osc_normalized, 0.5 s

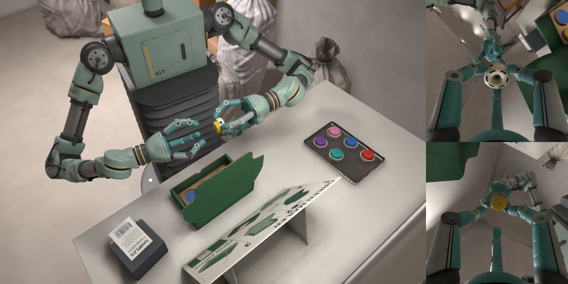R 401 -42 251, 7 100 4, -99 7 12, 46, tips 0 -31 146, 27 16 147, -27 15 147. L 404 41 249, 1 -99 -10, 15 10 -98, 43, tips 0 30 146, 25 -15 146, -25 -15 146. Base. Camera 960 -227 937, -58 24 -78, 44 89 -5

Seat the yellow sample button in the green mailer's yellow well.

[-0.006, 0.017, 0.000, 0.017, 0.012, -0.001, 0.35, 0.000, 0.000, 0.000, 0.000, 0.000, 0.000, 0.000, 0.000, 0.000, 0.002, -0.017, 0.011, -0.021, 0.001, -0.001, 0.60, 0.000, 0.000, 0.000, 0.007, 0.007, 0.002, -0.007, 0.008, 0.002, 0.000, 0.000, 0.000]
